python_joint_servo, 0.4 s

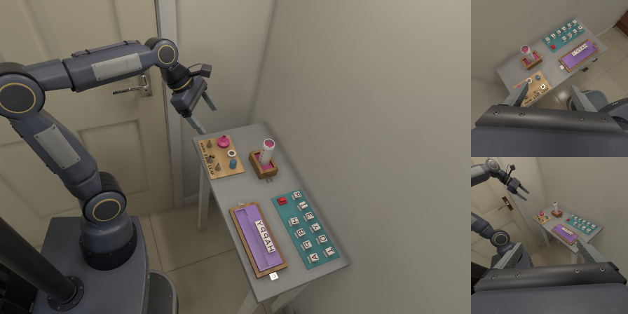R joints 4 -12 -6 98 42 88 100, 344 -179 395, 21 86 -46, 94 -31 -14, 110. L joints 27 -20 -2 101 7 66 120, 346 386 311, 53 -14 -83, -38 -92 -9, 86. Torso joints 433. Base. Camera 307 -240 944, 14 60 -79, 99 -8 11
right.servo_j([0.074, -0.211, -0.112, 1.709, 0.726, 1.533, 1.751])
right.gripper.move(0.110)
left.servo_j([0.473, -0.350, -0.031, 1.758, 0.127, 1.160, 2.099])
left.gripper.move(0.086)
torso.move(0.433)
base.move(0.000, 0.000, 0.000)

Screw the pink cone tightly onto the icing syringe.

left.servo_j([0.529, -0.063, -0.066, 1.615, -0.006, 1.155, 2.052])
left.gripper.move(0.077)
